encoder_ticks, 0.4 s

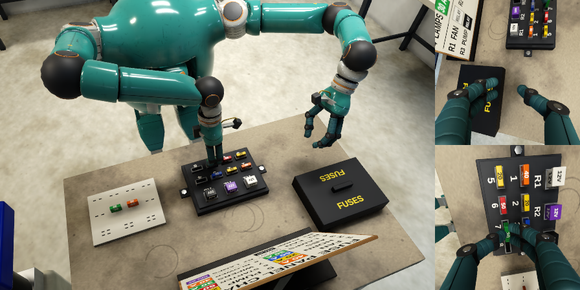R joints 133 39 -97 100 -74 71 -91, 455 25 77, 10 0 -100, 99 -6 10, 2, tips 0 -10 145, 12 9 147, -12 10 146. L joints 83 87 -41 98 -71 81 -146, 536 292 149, 21 -39 -90, -98 -5 -20, 32, tips 0 25 146, 12 -24 147, -12 -24 147. Torso joints 414. Base. Camera 948 -156 814, -57 23 -79, 35 94 1
3565,2489,948,3191,1207,2860,1009,2,0,-10,145,12,9,147,-12,10,146,2987,3034,1578,3163,1240,2965,392,32,0,25,146,12,-24,147,-12,-24,147,414,0,0,2048

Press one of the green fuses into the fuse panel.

3547,2480,937,3195,1185,2843,1019,0,0,24,121,12,-20,130,-12,-18,131,2987,3033,1578,3162,1240,2966,392,32,0,25,146,12,-24,147,-12,-24,147,414,0,0,2048
